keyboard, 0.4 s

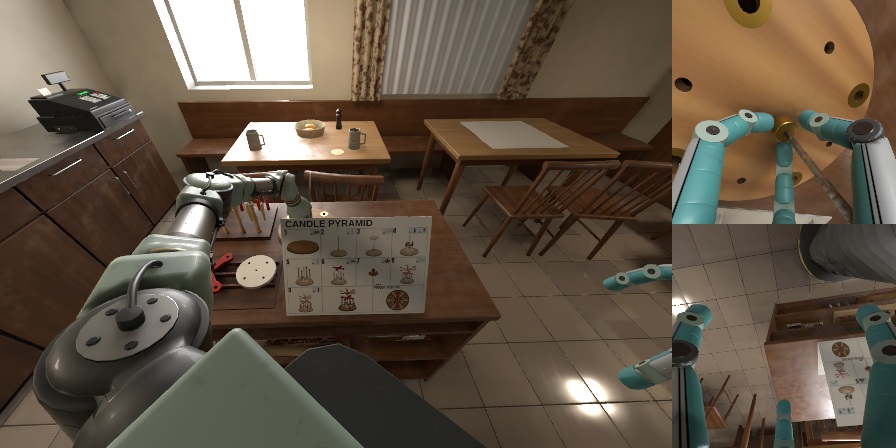R 390 278 97, 0 100 0, -80 0 60, 142, tips 0 -82 147, 71 41 147, -71 41 147. L -116 624 683, 24 95 21, 26 -28 92, 29, tips 0 25 145, 17 -10 144, -20 -11 145. Base. Head 37 42. Camera 669, 0 68 74, 100 0 0

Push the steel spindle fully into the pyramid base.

L> d1 r14 w1 z10 index 2 -1 0
